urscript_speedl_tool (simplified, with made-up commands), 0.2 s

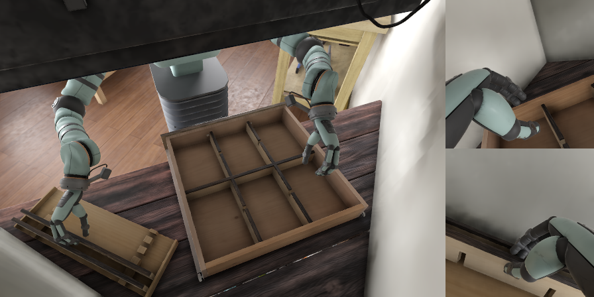R -370 573 213, 25 84 -48, -49 -32 -81, 14, tips 12 26 105, 17 52 105, 3 53 106. L 205 481 346, -32 86 -40, -43 24 87, 36, tips 12 -15 105, 18 -64 105, 4 -64 105. Base. Camera 1452, -3 76 65, 100 3 0

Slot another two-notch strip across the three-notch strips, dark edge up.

right: speedl(in_tool([-0.011, -0.016, 0.019, 0.01, 0.02, -0.12]), a=5)
right: rq_move(212)
right: set_thumb([0.000, 0.000, 0.000])
right: set_index([0.000, 0.000, 0.000])
right: set_middle([0.000, 0.000, 0.000])
left: speedl(in_tool([0.000, 0.000, 0.000, 0.00, 0.00, 0.00]), a=5)
left: rq_move(142)
left: set_thumb([0.000, 0.000, 0.000])
left: set_index([0.000, 0.000, 0.000])
left: set_middle([0.000, 0.000, 0.000])
set_base([0.000, 0.000, 0.00])
